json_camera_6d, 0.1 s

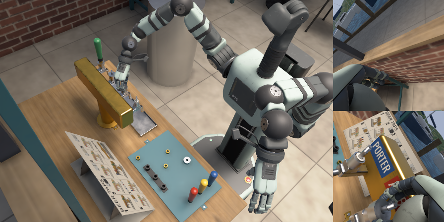R -201 -113 1277, -8 64 77, -36 70 -62, 26, tips 11 17 104, 21 56 105, 5 56 105, -8 34 50. L 224 211 723, -7 58 81, 8 -81 59, 81, tips 13 10 103, 18 -89 104, 3 -89 105, -11 -90 102. Base. Camera 1237, 7 -58 -81
{"right": {"position": [-0.201, -0.113, 1.277], "rotation": [0.928, 0.330, -0.173, -0.363, 0.696, -0.620], "gripper": 0.026, "thumb": [0.011, 0.017, 0.104], "index": [0.021, 0.056, 0.105], "middle": [0.005, 0.056, 0.105], "ring": [-0.008, 0.034, 0.050]}, "left": {"position": [0.224, 0.211, 0.723], "rotation": [-0.994, -0.108, -0.013, 0.080, -0.806, 0.587], "gripper": 0.081, "thumb": [0.013, 0.010, 0.103], "index": [0.018, -0.089, 0.104], "middle": [0.003, -0.089, 0.105], "ring": [-0.011, -0.090, 0.102]}, "base": [0.000, 0.000, 0.000]}

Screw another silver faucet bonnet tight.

{"right": {"position": [-0.201, -0.113, 1.277], "rotation": [0.633, 0.649, -0.422, -0.765, 0.442, -0.469], "gripper": 0.012, "thumb": [0.016, 0.047, 0.094], "index": [0.018, 0.040, 0.100], "middle": [0.004, 0.042, 0.099], "ring": [-0.008, 0.034, 0.049]}, "left": {"position": [0.223, 0.211, 0.723], "rotation": [-0.994, -0.108, -0.013, 0.080, -0.806, 0.586], "gripper": 0.081, "thumb": [0.013, 0.010, 0.103], "index": [0.018, -0.089, 0.104], "middle": [0.003, -0.089, 0.105], "ring": [-0.011, -0.090, 0.102]}, "base": [0.000, 0.000, 0.000]}
